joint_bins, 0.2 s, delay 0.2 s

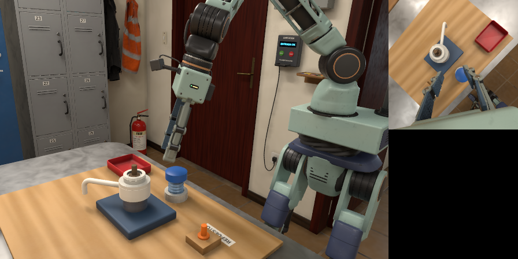R joints 51 42 56 102 -58 50 -114, 581 -129 157, 24 -15 -96, -56 -83 -1, 60. Torso joints 417. Camera 978 363 408, -66 -69 -31, -73 68 4

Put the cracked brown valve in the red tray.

111 123 111 135 92 113 167 77 128
